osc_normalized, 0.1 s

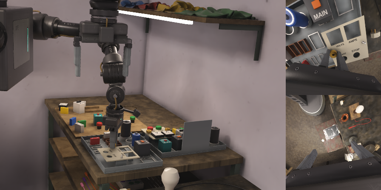R 461 -477 448, 0 0 -100, 97 26 0, 110. L 491 -18 67, 0 0 -100, -21 -98 0, 22. Camera 514 -1391 628, 6 97 -25, 100 -4 7

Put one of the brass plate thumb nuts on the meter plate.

[0.000, 0.000, 0.000, 0.000, 0.000, 0.000, -1.00, 0.000, 0.000, 0.000, -0.001, 0.000, -0.340, 0.81]
